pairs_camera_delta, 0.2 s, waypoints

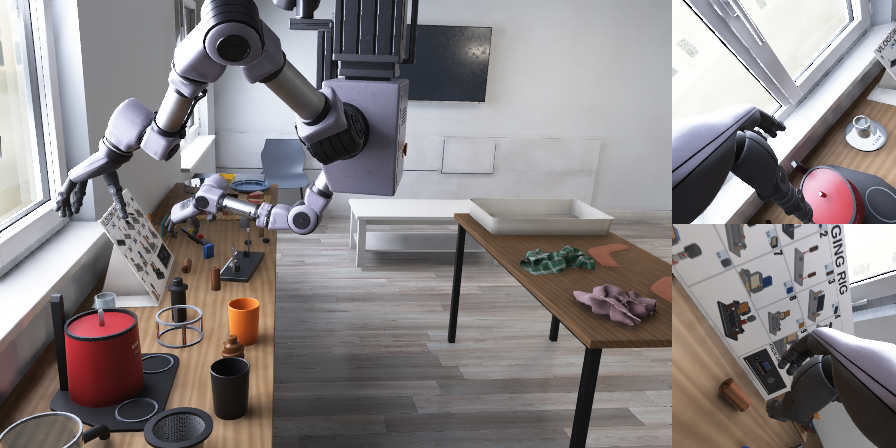R -506 31 1960, -13 65 75, -98 2 -19, 45, tips 15 17 124, 23 77 126, 5 77 125, -11 40 67, -27 37 60. L -501 -26 1236, -3 96 28, 98 8 -17, 96, tips 15 12 123, 26 -105 124, 5 -106 125, -16 -106 122, -40 -102 103. Base. Camera 743, 3 -96 -28

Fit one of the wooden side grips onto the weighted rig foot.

R: position x=-1 y=+49 z=+13 rotation rx=+0.0 ry=-0.1 rz=-0.1 grip=+1 thumb thumb_x=+0 thumb_y=+0 thumb_z=+0 index index_x=+0 index_y=+0 index_z=+0 middle middle_x=+0 middle_y=+0 middle_z=+0 ring ring_x=+0 ring_y=+0 ring_z=+0 little little_x=+0 little_y=+0 little_z=+0 | L: position x=+0 y=+0 z=+0 | base forward=+0 left=+0 turn_left=+0.0
